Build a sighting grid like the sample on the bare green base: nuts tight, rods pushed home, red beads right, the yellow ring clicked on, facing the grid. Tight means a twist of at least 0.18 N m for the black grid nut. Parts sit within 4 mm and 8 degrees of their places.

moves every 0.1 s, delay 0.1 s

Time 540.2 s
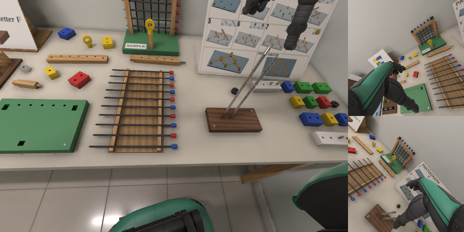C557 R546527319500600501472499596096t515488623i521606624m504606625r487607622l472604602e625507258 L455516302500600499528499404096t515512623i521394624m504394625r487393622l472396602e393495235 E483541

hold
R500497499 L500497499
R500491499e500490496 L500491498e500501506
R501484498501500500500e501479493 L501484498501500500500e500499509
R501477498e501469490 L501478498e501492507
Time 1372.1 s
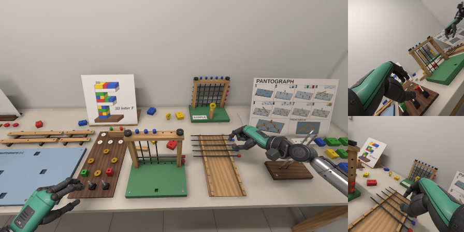C540 R566618350455585527478460589008t515530624i516563626m506543574r490540566l479539559e617580235 L427620300534566567469575442036t519484626i521433626m504433625r491467568l480467562e441595185 E500535

R535531505487513506500
R532533504489511505500
R521531503493507503500
R510525502496504502500
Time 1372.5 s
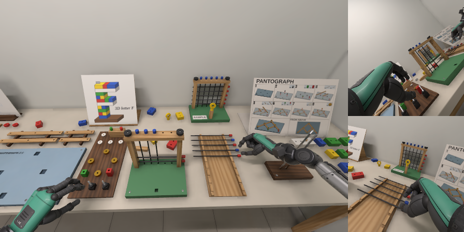C540 R579631351451585520496475597008t515530624i516563626m506543574r490540566l479539559e615582236 L427620300534566567469575442036t519484626i521433626m504433625r491467568l480467562e441595185 E500535

R503516500
R501509500
R501503500
R500501500
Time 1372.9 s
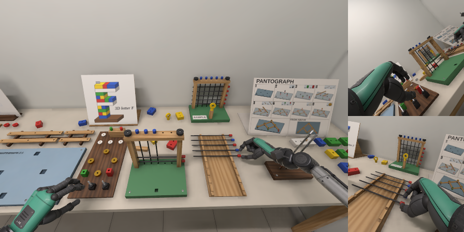C540 R581637351450585520498477597008t515530624i516563626m506543574r490540566l479539559e613585237 L427620300534566567469575442036t519484626i521433626m504433625r491467568l480467562e441595185 E500535

R501500500
hold
R500500500
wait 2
R498501499500501500500
R496502498
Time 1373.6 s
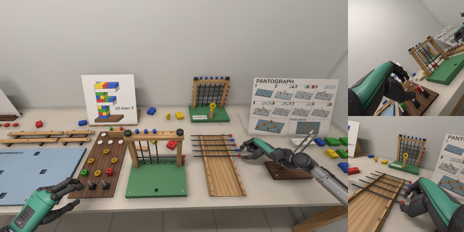C540 R581637352451585520499477597008t515530624i516563626m506543574r490540566l479539559e613585237 L427620300534566567469575442036t519484626i521433626m504433625r491467568l480467562e441595185 E500535

R496504498
R498504500
R500506501
R500507502
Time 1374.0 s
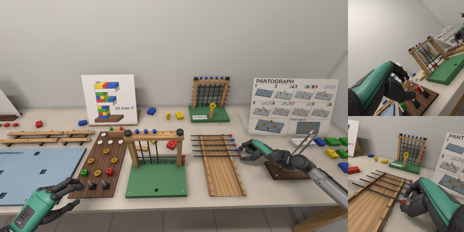C540 R580639351451585520499477597008t515530624i516563626m506543574r490540566l479539559e612585237 L427620300534566567469575442036t519484626i521433626m504433625r491467568l480467562e441595185 E500535

R500509501
R500508501
R500505501
R500502501
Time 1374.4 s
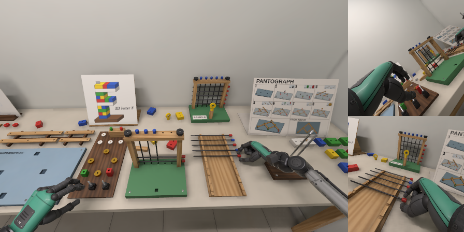C540 R580642352451585520499477597008t515530624i516563626m506543574r490540566l479539559e610587237 L427620300534566567469575442036t519484626i521433626m504433625r491467568l480467562e441595185 E500535

R500501501
hold
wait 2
Rt500505500i500495500
hold
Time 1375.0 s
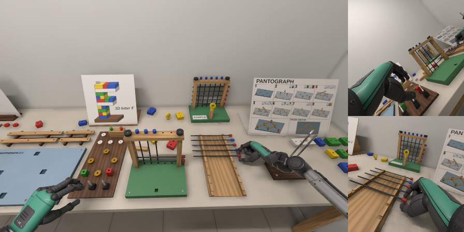C540 R580643352451585520499477597008t515530624i516563626m506543574r490540566l479539559e610588238 L427620300534566567469575442036t519484626i521433626m504433625r491467568l480467562e441595185 E500535

Ri500494500
Rt500505500i500494500
Rt501503499i501496499
Rt501507498i501492497m500500498r500500498l500501498
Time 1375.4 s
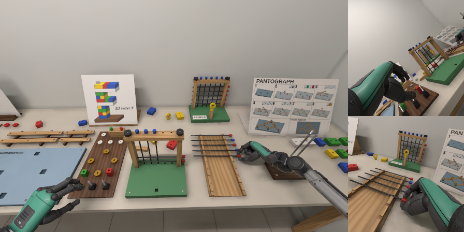C540 R580643352451585520499477597002t515534625i516559626m506543574r490540566l479539559e610587238 L427620300534566567469575442036t519484626i521433626m504433625r491467568l480467562e441595185 E500535

Rt501511496i502489495m500500497r500500497l501500497
hold
Rt501512496i502489496m500500497r500500497l501500497
Rm500500497r500500497
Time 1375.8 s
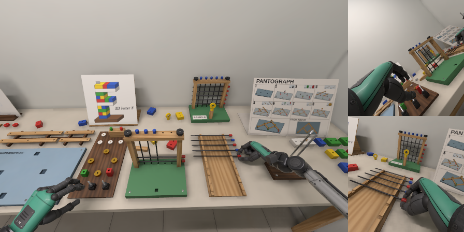C540 R580643352451585520499477597001t515535624i516558625m506544572r490540564l479539557e610587238 L427620300534566567469575442036t519484626i521433626m504433625r491467568l480467562e441595185 E500535

Rm500500497l500500498
Rm500500497r500500497l500500498
hold
R500498500m500500497r500501497l500501498
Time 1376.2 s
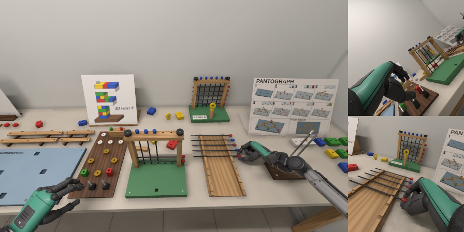C540 R580643352451585520499477597001t515535624i516558625m506544568r490540560l479539554e610587238 L427620300534566567469575442036t519484626i521433626m504433625r491467568l480467562e441595185 E500535

R500495500
R500490500m500500497r500501498l500501498
R499486500
R500485500m500500497r499501498l500501499
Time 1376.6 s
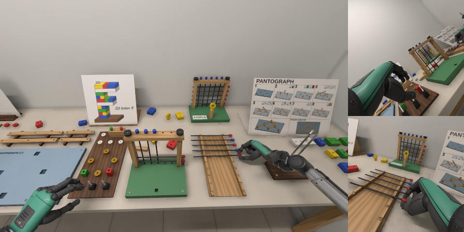C540 R580640352451585520499477597001t515535624i516558625m506544565r491541558l479540552e611587238 L427620300534566567469575442036t519484626i521433626m504433625r491467568l480467562e441595185 E500535

R500487500
R500490500
R500492500m500501499r500502499
R500495500
